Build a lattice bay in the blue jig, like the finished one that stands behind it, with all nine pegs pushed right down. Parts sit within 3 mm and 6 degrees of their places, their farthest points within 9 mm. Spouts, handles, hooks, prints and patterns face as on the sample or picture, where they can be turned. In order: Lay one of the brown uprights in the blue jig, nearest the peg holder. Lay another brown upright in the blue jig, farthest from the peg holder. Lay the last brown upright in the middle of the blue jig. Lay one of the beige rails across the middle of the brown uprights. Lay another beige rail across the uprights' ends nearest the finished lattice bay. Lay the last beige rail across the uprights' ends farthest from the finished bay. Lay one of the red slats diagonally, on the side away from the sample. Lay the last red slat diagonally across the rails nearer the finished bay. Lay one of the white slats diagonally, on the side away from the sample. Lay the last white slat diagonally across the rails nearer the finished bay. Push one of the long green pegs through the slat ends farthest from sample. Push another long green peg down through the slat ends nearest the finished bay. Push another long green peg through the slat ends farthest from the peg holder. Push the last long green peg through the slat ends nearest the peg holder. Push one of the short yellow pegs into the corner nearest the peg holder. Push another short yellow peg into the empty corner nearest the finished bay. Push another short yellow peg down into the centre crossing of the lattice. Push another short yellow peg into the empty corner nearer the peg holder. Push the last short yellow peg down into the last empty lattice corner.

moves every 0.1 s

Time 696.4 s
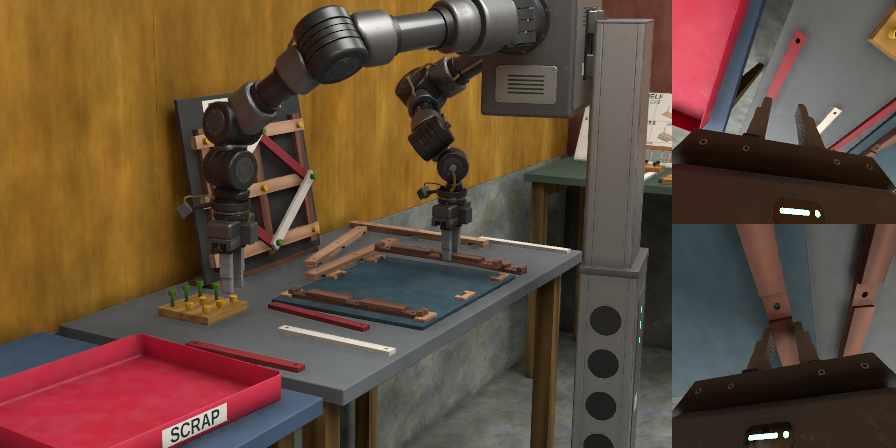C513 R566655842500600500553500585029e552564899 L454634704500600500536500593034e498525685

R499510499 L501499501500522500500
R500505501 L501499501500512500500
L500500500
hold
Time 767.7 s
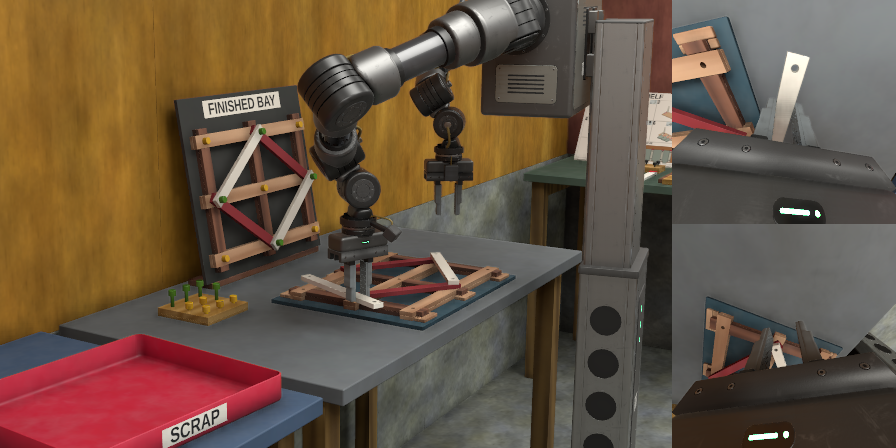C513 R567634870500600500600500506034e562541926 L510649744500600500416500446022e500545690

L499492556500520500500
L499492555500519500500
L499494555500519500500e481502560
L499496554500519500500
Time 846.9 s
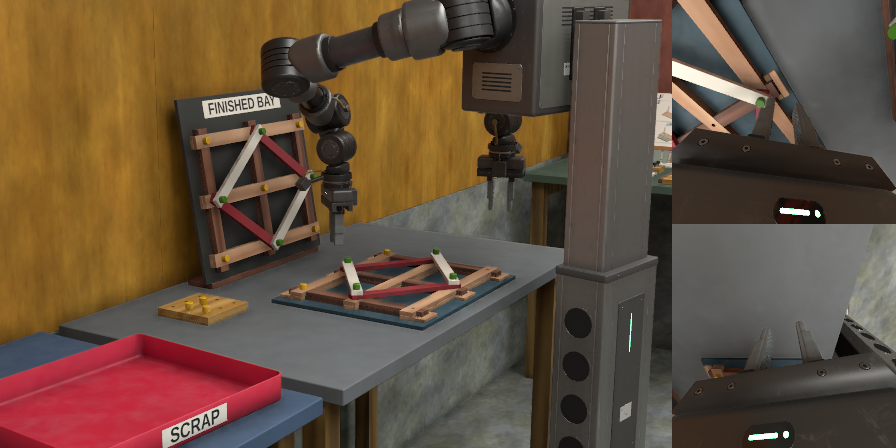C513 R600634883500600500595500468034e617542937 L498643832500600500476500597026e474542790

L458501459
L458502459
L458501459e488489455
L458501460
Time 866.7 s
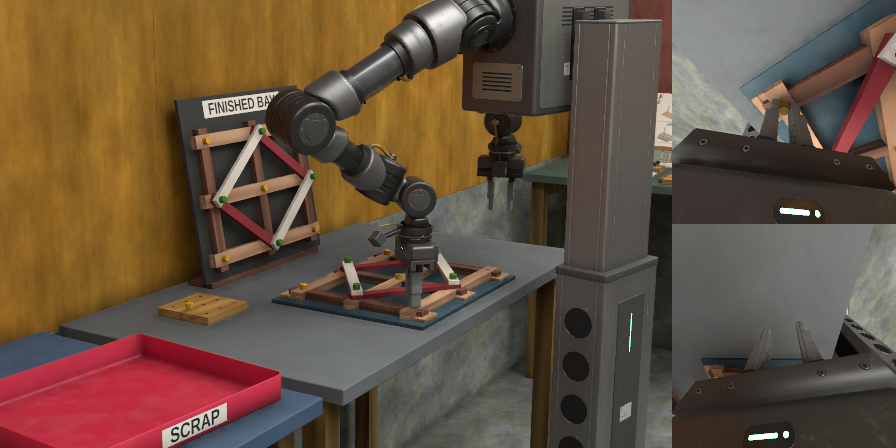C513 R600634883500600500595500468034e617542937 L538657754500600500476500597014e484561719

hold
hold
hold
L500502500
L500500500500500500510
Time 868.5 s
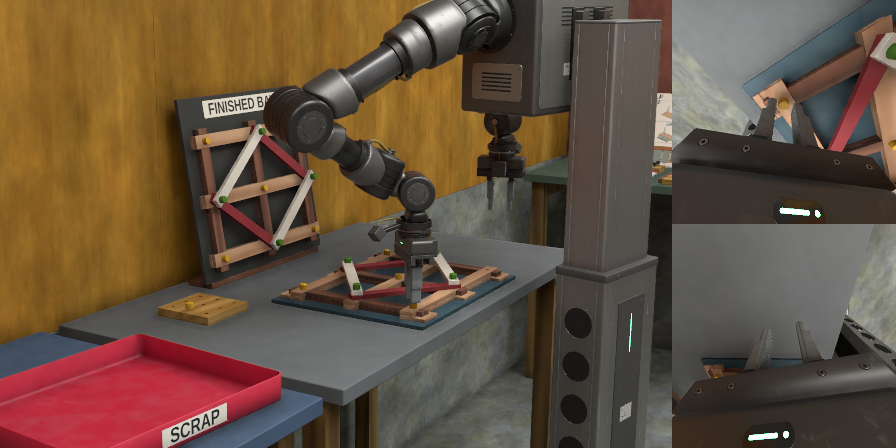C513 R600634883500600500595500468034e617541937 L538654754500600500476500597022e483560719

hold
hold
hold
hold
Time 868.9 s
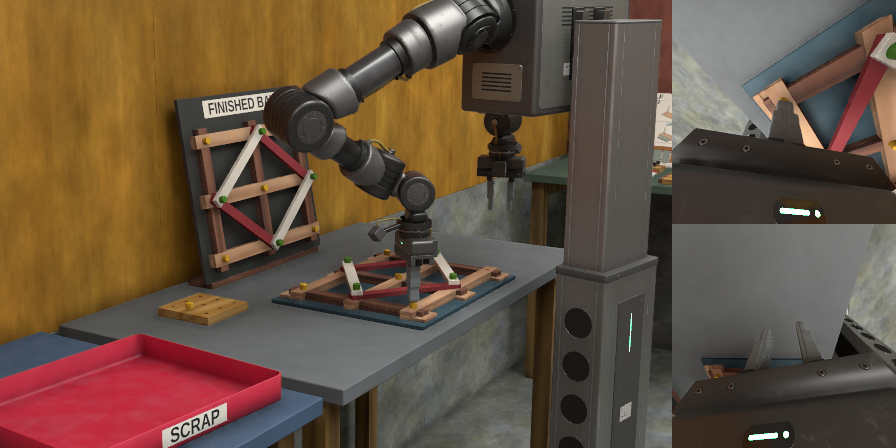C513 R600634883500600500595500468034e617542937 L538654754500600500476500597000e483560719

L500502500
L500505500
L500508500
L501509500
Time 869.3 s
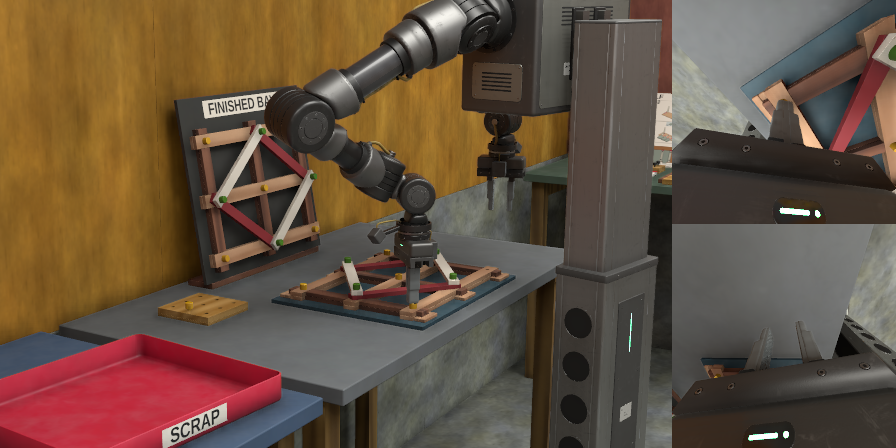C513 R600634883500600500595500468034e617541937 L538655754500600500476500597000e483560719

L501510500
hold
hold
hold
L501500500
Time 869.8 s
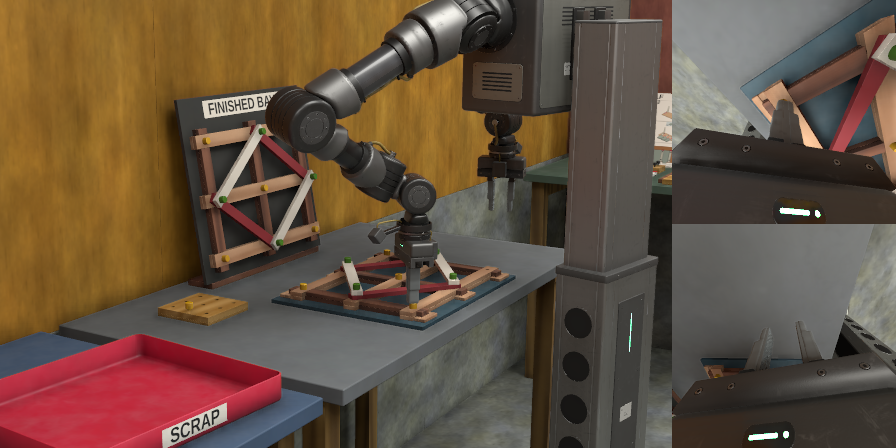C513 R600634883500600500595500468034e617542937 L538655754499600500476500597000e484560718

L499490500
L493478500
L484472501500500500526e485476507
L469478502e486466498
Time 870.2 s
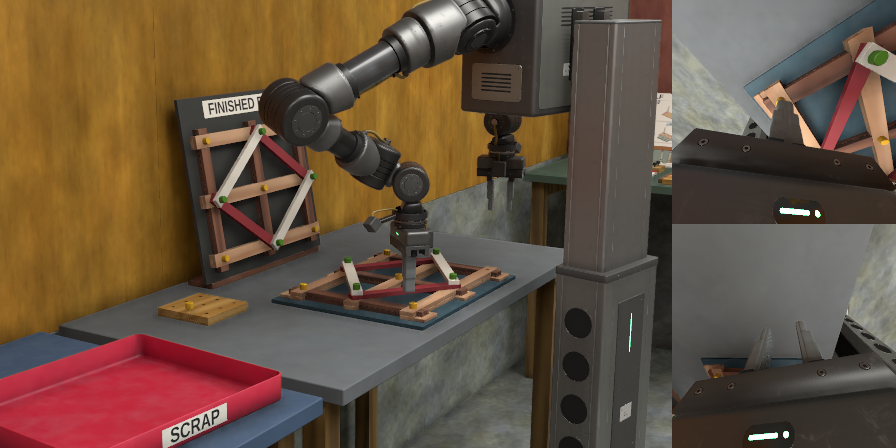C513 R600634883500600500595500468034e617541937 L535647754500600501476499597000e480555720

L454486502
L445493501
L442498501
L442500502
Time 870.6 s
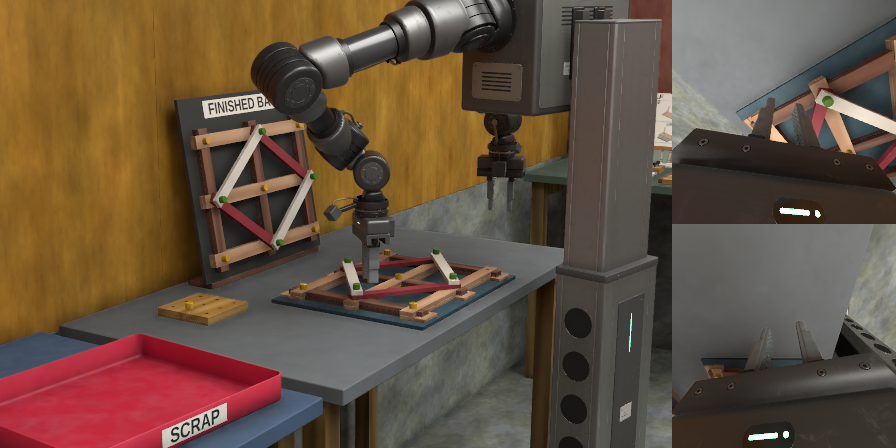C513 R600634883500600500595500468034e617541937 L514644755500600500476500597026e478540713

L442500503
L443500504
L443501503
L443501503
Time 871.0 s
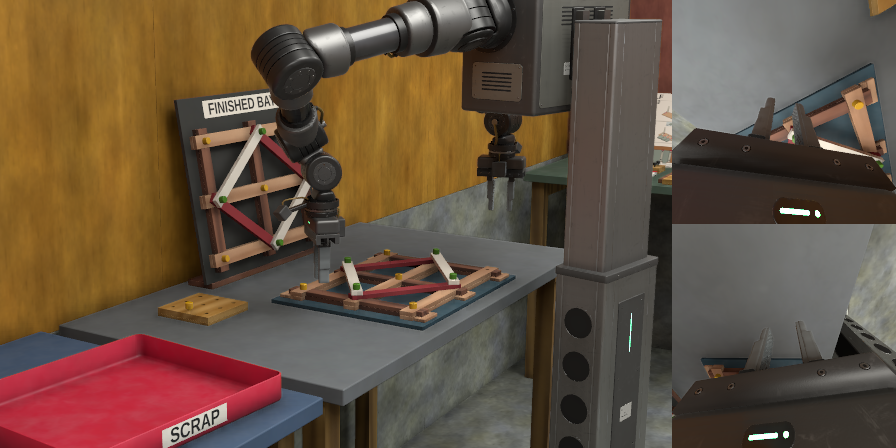C513 R600634883500600500595500468034e617541937 L490644756500600500477500597026e478534709

L443501502
L443501502
L443501503e491497516
L443501503e490499519
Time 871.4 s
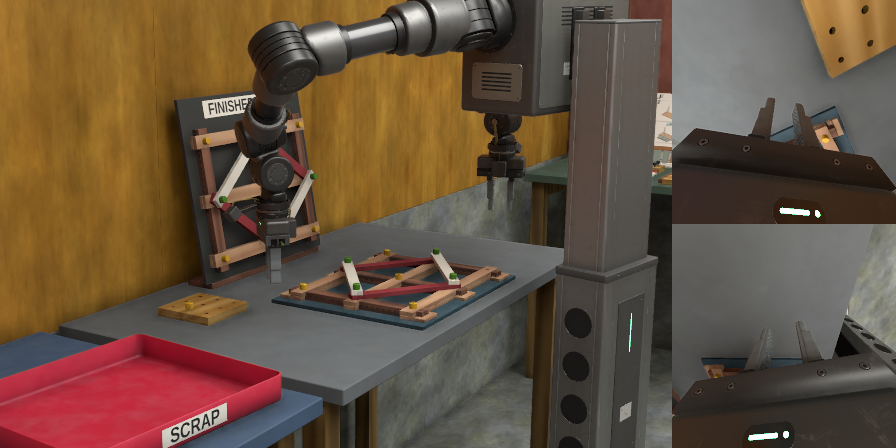C513 R600634883500600500595500468034e617541937 L466644756500600500476500597026e476532713

L443500504
L443501503
L444503502
L448507502
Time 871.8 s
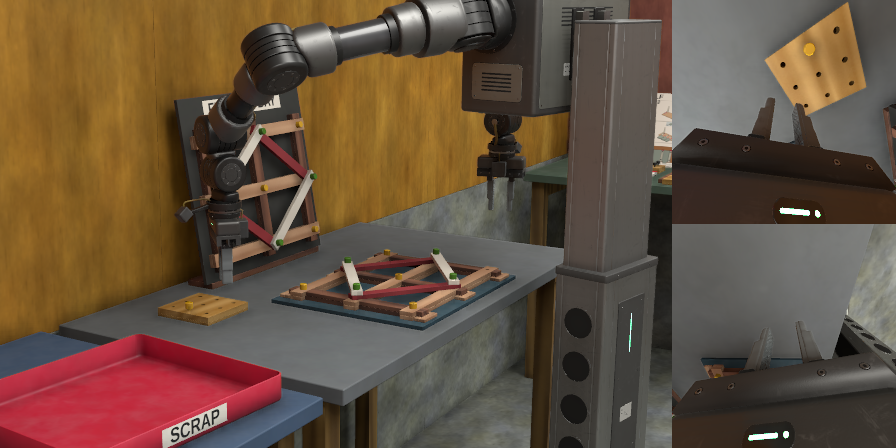C513 R600634883500600500595500468034e617542937 L442645758501600500477500597026e472534723

L455510502
L466514501
L477517501
L489515500
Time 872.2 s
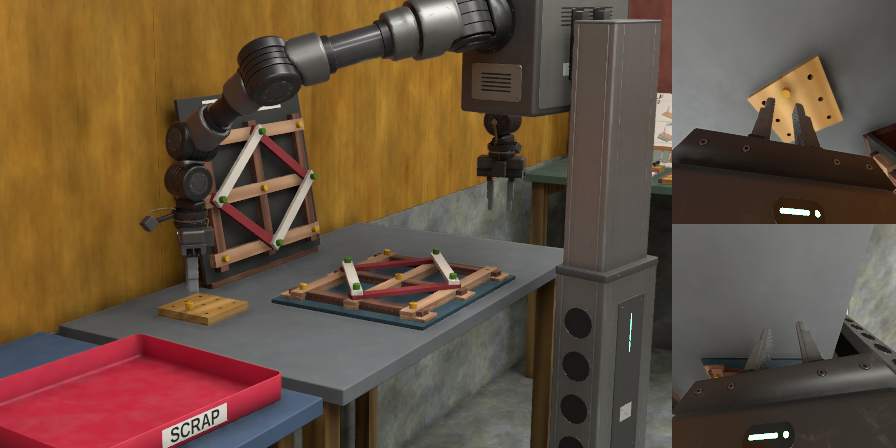C513 R600634883500600500595500468034e617542937 L427650758501600500477500597026e469540736

L497511499
L500505498
hold
hold
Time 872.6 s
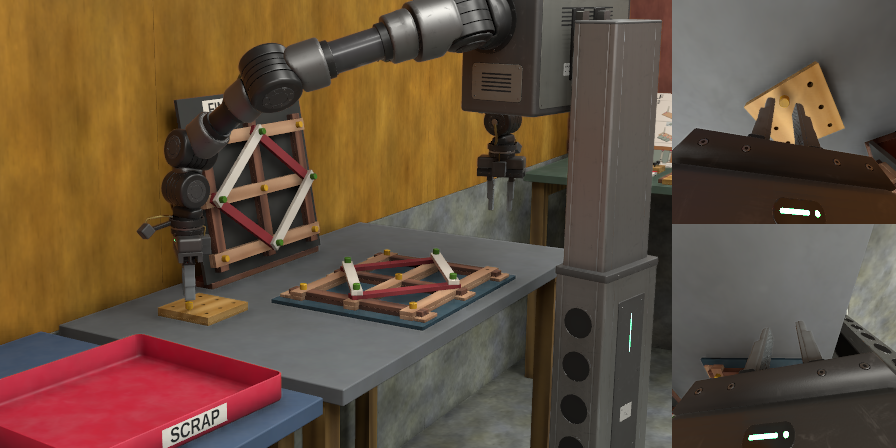C513 R600634883500600500595500468034e617542937 L426653758500600500477500597026e470543739

hold
hold
L500503500
L500506500
L501509500
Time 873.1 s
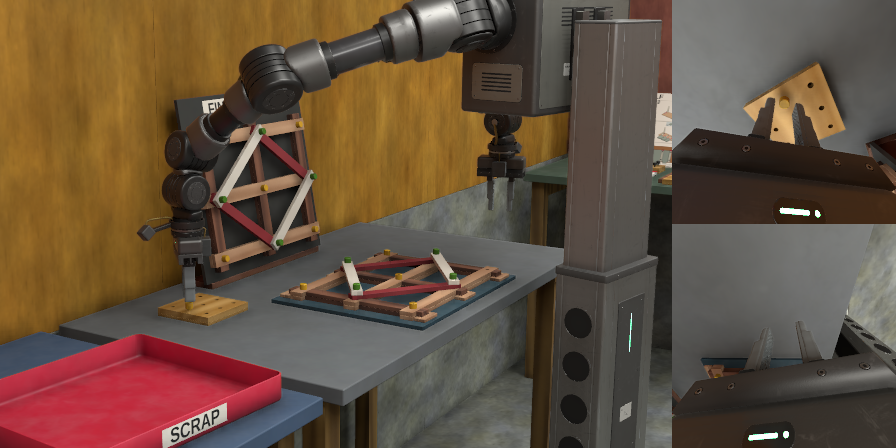C513 R600634883500600500595500468034e617542937 L426654758500600500476500597026e470544739

L501511500
L500510500
L500506500
hold
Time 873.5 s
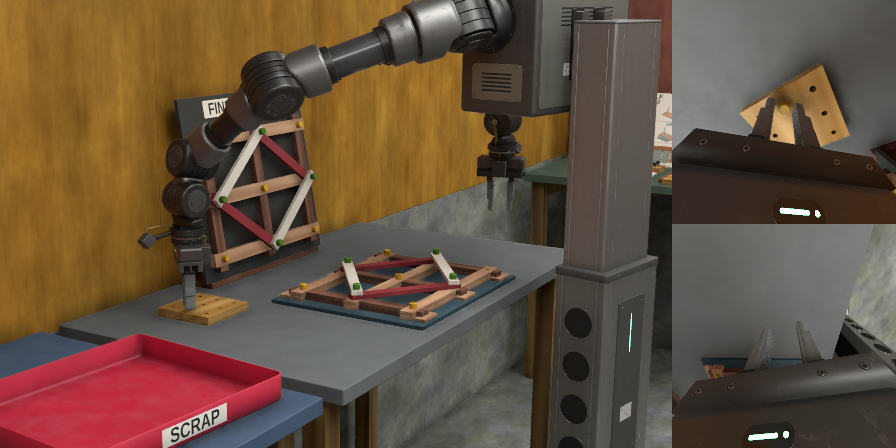C513 R600634883500600500595500468034e617542937 L426658758500600500477500597026e470547741

L500501500
L500500500500500500474
hold
hold
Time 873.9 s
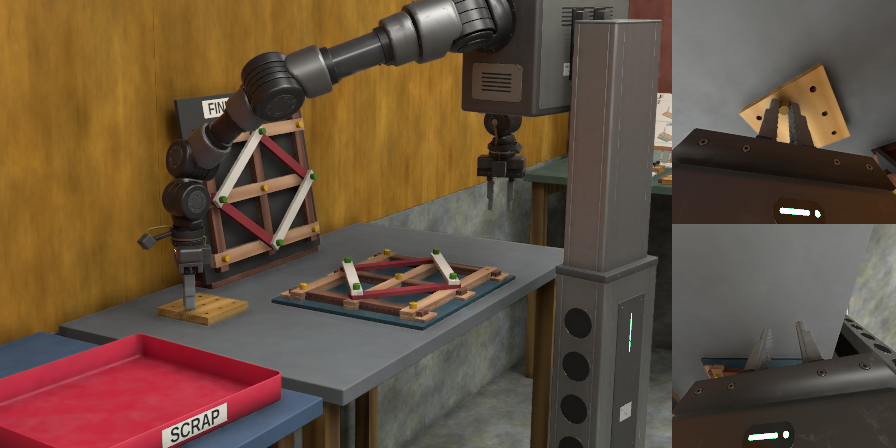C513 R600634883500600500595500468034e617542937 L426658758500600500477500597015e470547742

hold
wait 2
L500495500
L501488501
L505478503
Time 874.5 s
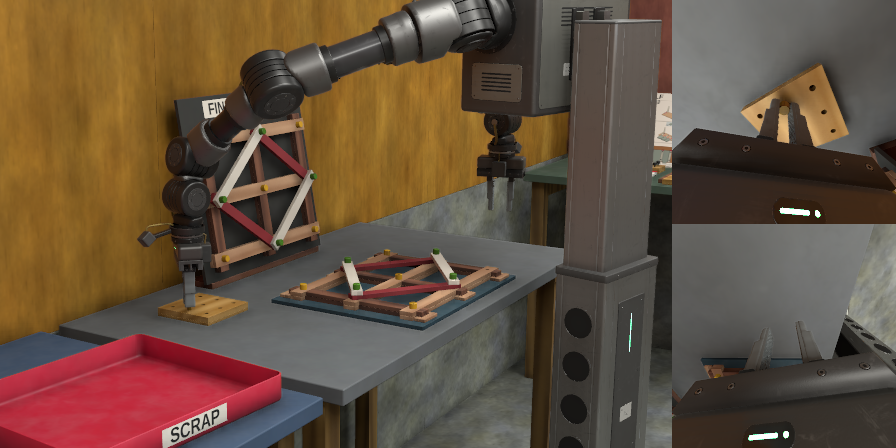C513 R600634883500600500595500468034e617542937 L426656758500600500476500597014e470545740

L514472506
L529474512
L544482519e501481478
L552490523
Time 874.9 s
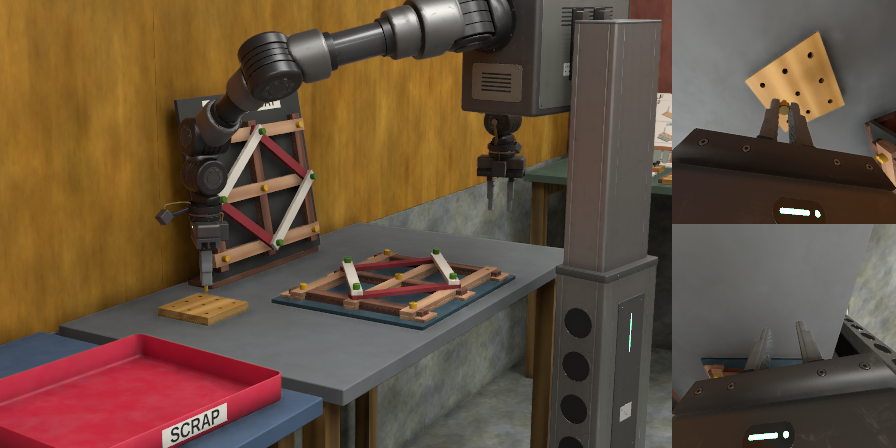C513 R600634883500600500595500468034e617542937 L437647763499600500476500597014e470536730

L554495524
L555498524
L555498524
L555498524
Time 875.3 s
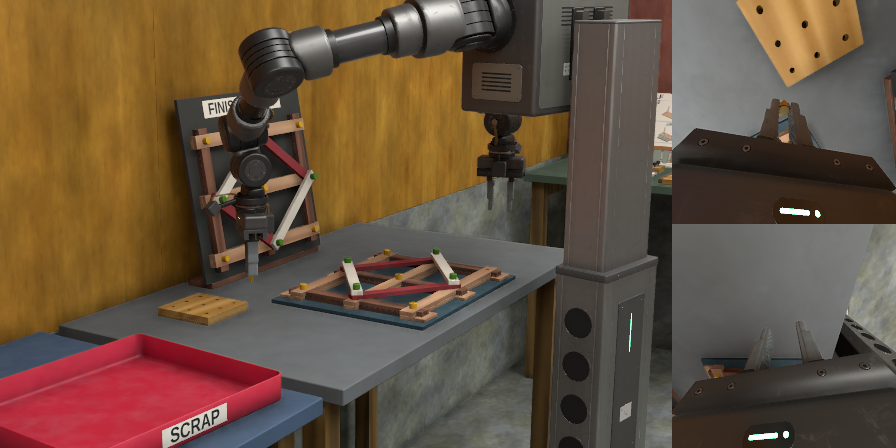C513 R600634883500600500595500468034e617542937 L460645773499600500476500597014e471536727

L554498524
L554499524e496507520
L554499524
L553499524
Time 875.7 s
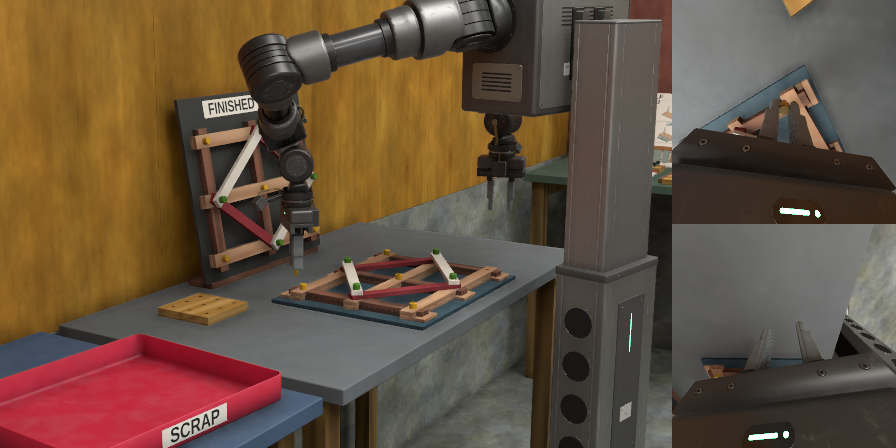C513 R600634883500600500595500468034e617542937 L482644783499600500476500597014e470539734

L554499524
L553498524
L554498524
L554499523e505519555
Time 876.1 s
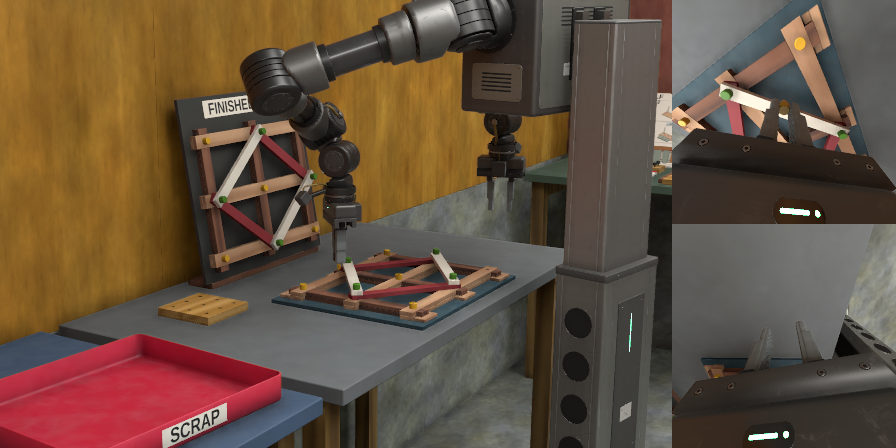C513 R600634883500600500595500468034e617542937 L504643793500600500477500597014e469547751

L554499523e509518562
L555498525e513513573
L554498524e520509578
L554498524e527505582
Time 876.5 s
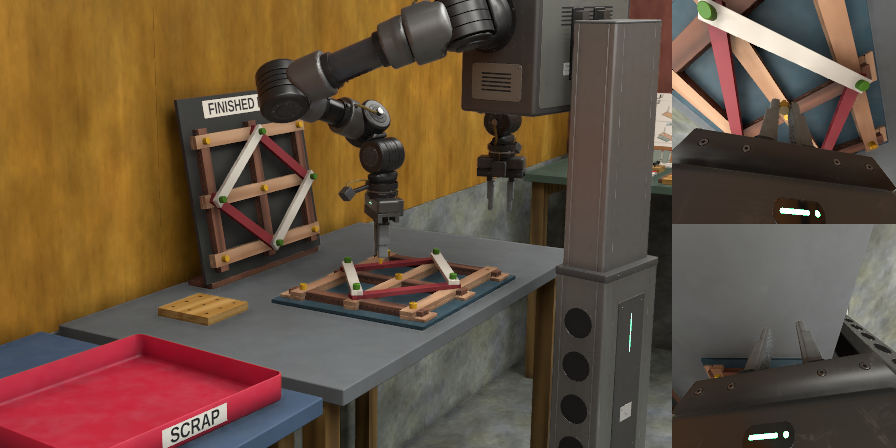C513 R600634883500600500595500468034e617542937 L527643804500600500477499597014e475552780

L554498523e535503580
L554498524e544500579
L553498523e550497572
L554498523e555493567
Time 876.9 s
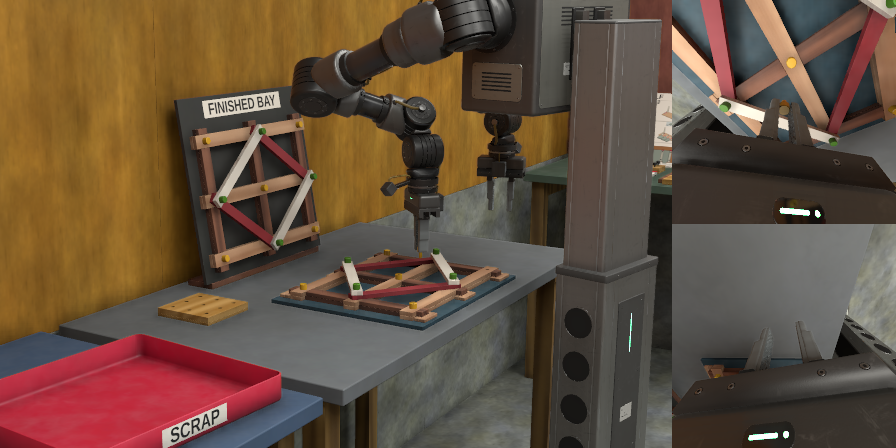C513 R600634883500600500595500468034e617541937 L549642813500600500477500597014e491553812

L555498524e559492560
L555499524e558497547
L553500523e555503534
L549504521e549507524
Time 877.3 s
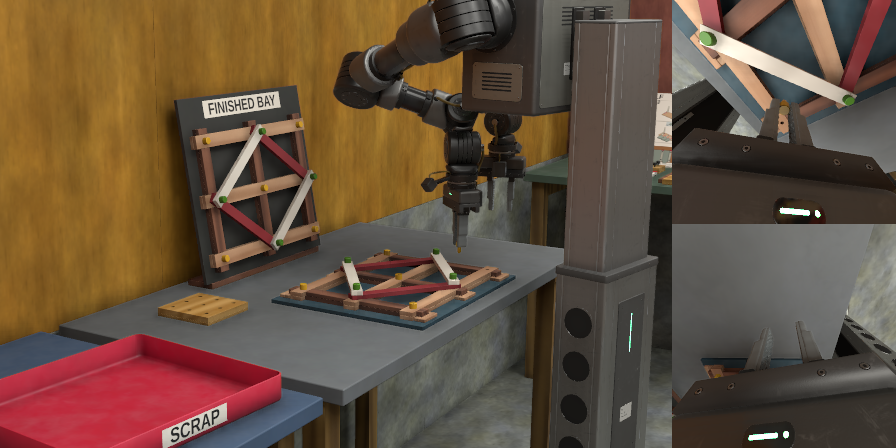C513 R600634883500600500595500468034e617541937 L571642824500600500476500597014e515552833

L544508518
L531514514
L520518509e516520497
L508517504e505518493
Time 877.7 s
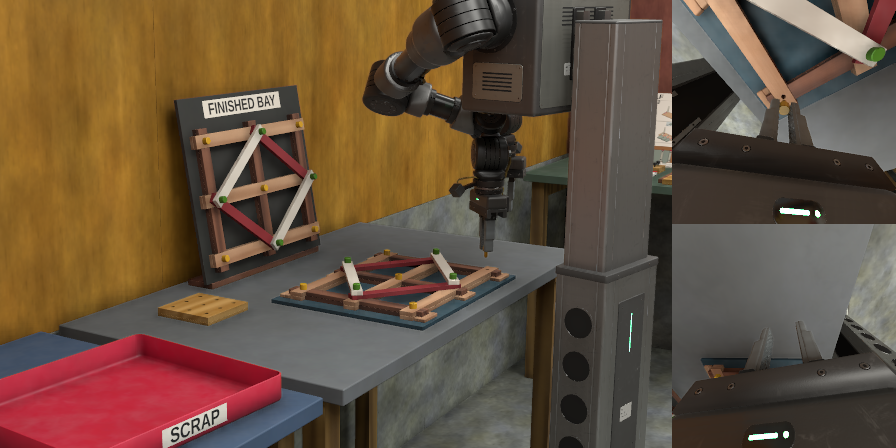C513 R600634883500600500595500468034e617542937 L585647830500600500476500597014e529557837

L502512500e501512494
hold
L500502500500499500500
hold
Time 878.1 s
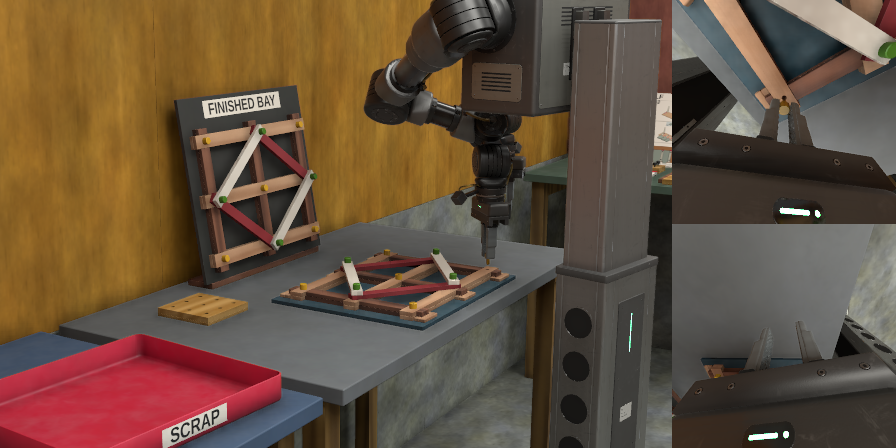C513 R600634883500600500595500468034e617542937 L586651830500600500476500597014e529560835

hold
hold
hold
hold
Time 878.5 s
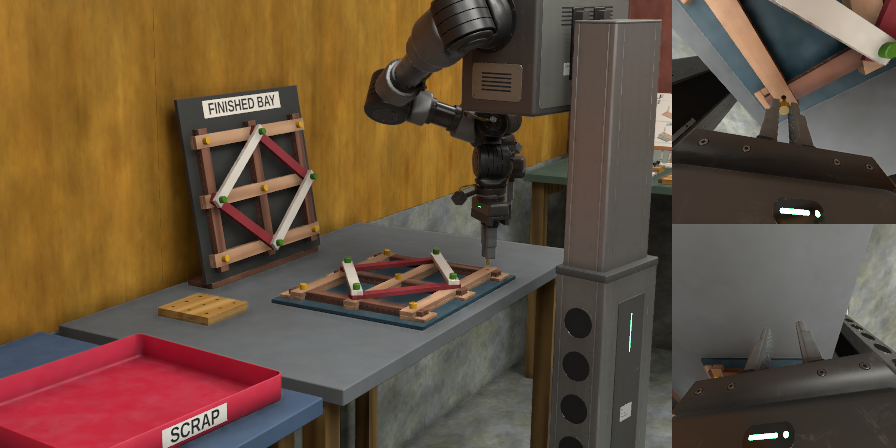C513 R600634883500600500595500468034e617542937 L586651830500600500476500597014e529560835

L500503499
L500507500
L499510500
L499510500
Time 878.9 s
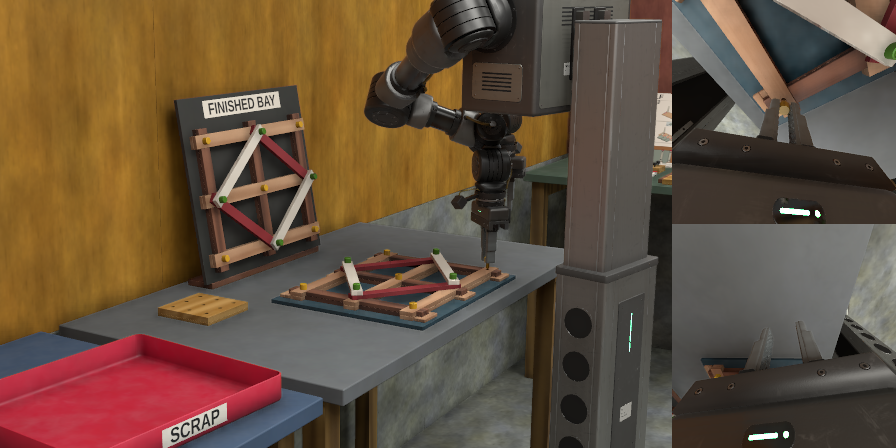C513 R600634883500600500595500468034e617542937 L586654830500600500476500597014e529562834

L500511499
L500512499e498513491
L500512500e497517488
L500511500e498515489
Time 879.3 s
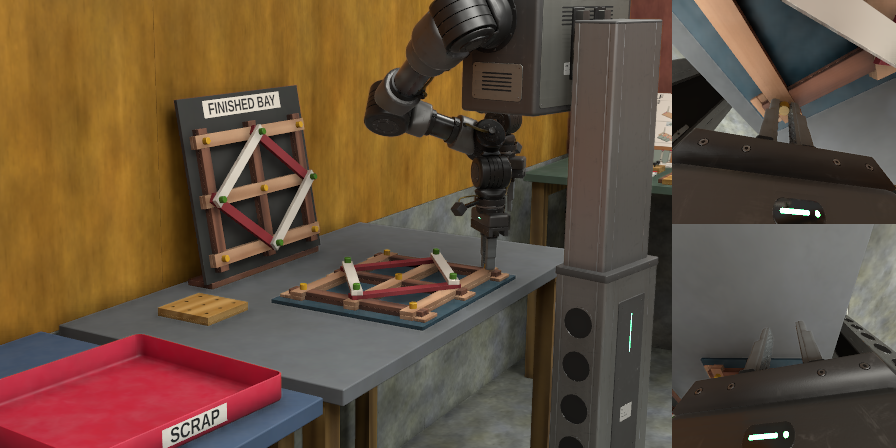C513 R600634883500600500595500468034e617542937 L586657830500600500476500597014e529566831

L500508500
hold
hold
L500502500
L500500500500500500510
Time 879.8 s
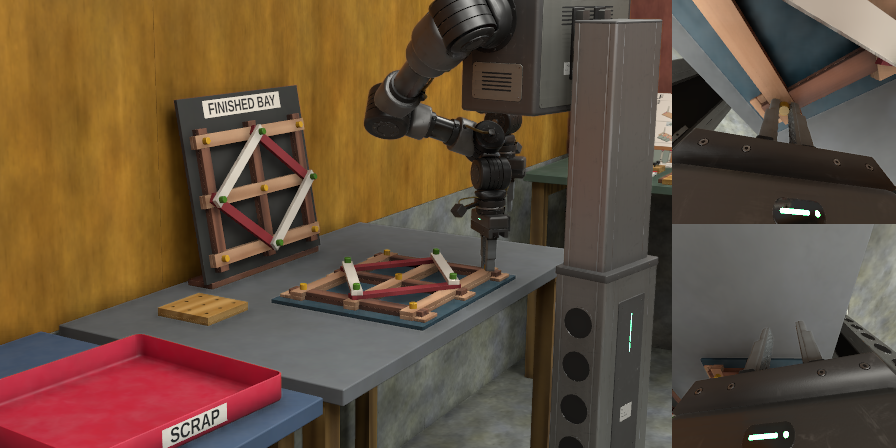C513 R600634883500600500595500468034e617542937 L586658830500600500476500597014e529568830

L500499500500500500508
hold
hold
hold
L500496500
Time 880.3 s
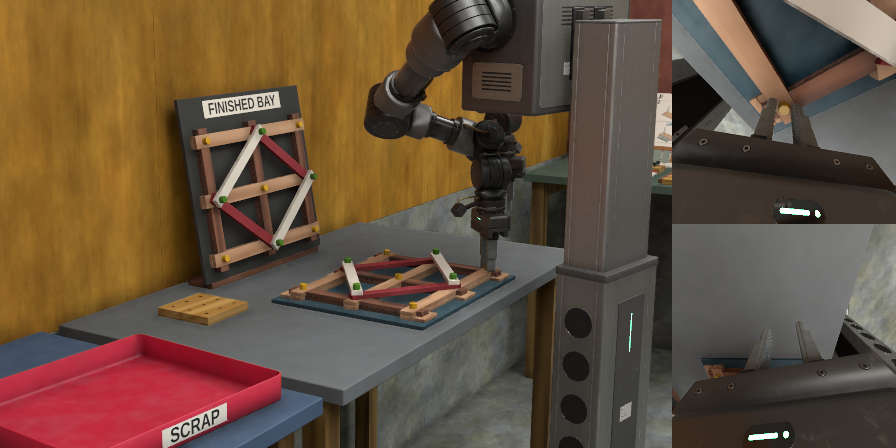C513 R600634883500600500595500468034e617541937 L586657830500600500476500597022e529568830

L500491500
L500490500
L500492499
L500495499
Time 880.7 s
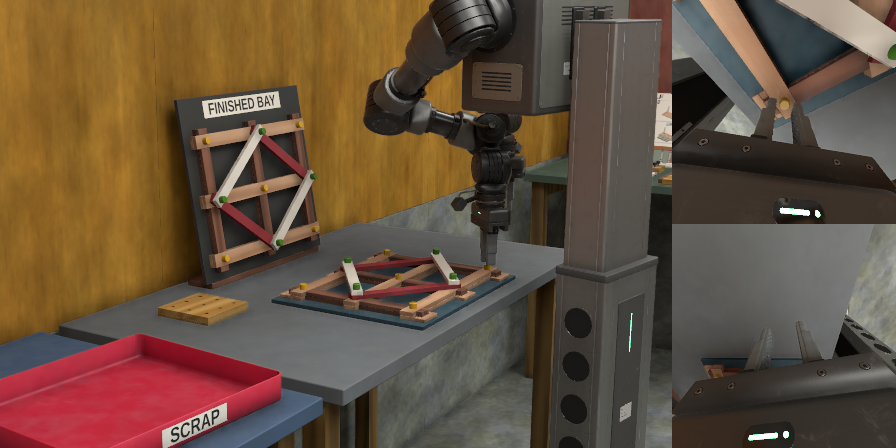C513 R600634883500600500595500468034e617541937 L586654830500600500476500597022e528566831

hold
hold
L500500500500500500478
hold
hold
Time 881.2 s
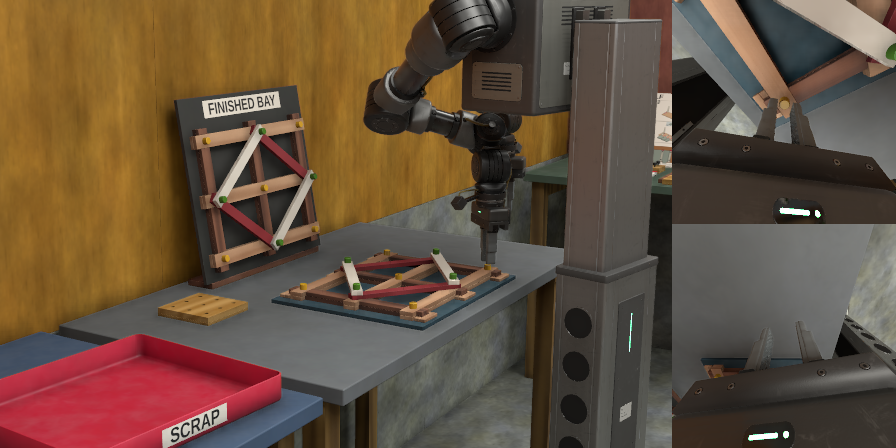C513 R600634883500600500595500468034e617541937 L586653830500600500476500597012e528565832

hold
hold
hold
L500501500
L500504500
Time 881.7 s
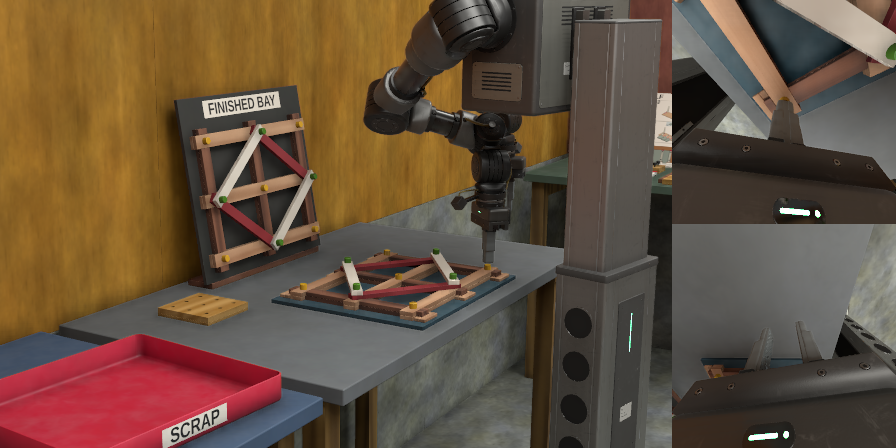C513 R600634883500600500595500468034e617541937 L586653830500600500476500597000e528566832

L499507500
L499509500
L499509500
L499510500
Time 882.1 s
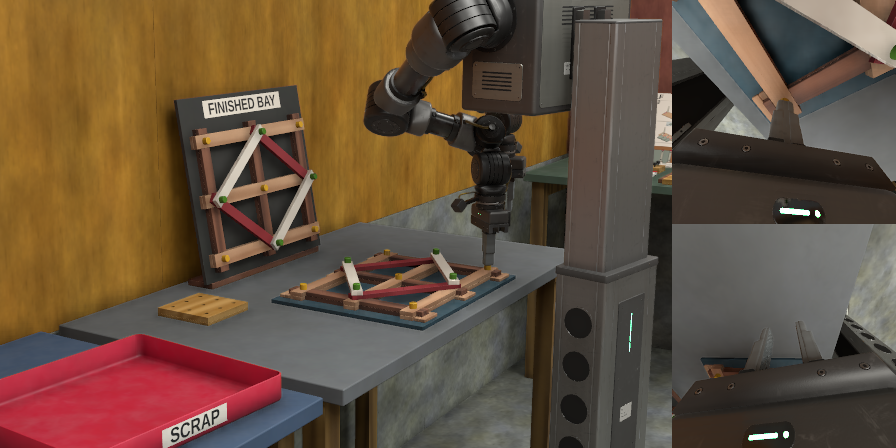C513 R600634883500600500595500468034e617541937 L586655830500600500476500597000e528566831

hold
hold
L500500500
L499490500
